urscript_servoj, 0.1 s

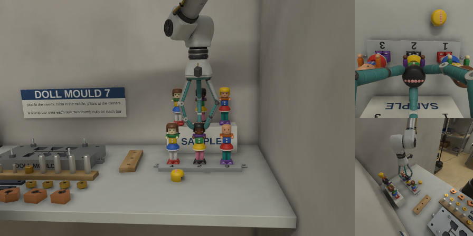R joints 33 97 -69 113 81 -54 -23, 328 -587 137, 1 1 -100, 73 68 1, 33, tips 0 -23 198, 20 12 199, -20 11 199. Torso joints 530. Base. Camera -541 -339 344, 96 -20 -20, -21 -98 -3
servoj([0.5704, 1.6915, -1.1997, 1.9642, 1.4068, -0.9465, -0.3994])
rq_move(207)
set_thumb([0.000, -0.023, 0.198])
set_index([0.020, 0.012, 0.199])
set_middle([-0.020, 0.011, 0.199])
set_torso([0.530])
set_base([0.000, 0.000, 0.0000])

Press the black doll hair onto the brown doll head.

servoj([0.5721, 1.6959, -1.1963, 1.9712, 1.4088, -0.9515, -0.3969])
rq_move(229)
set_thumb([0.000, -0.006, 0.194])
set_index([-0.003, -0.001, 0.191])
set_middle([0.003, -0.002, 0.191])
set_base([0.000, 0.000, -0.0001])
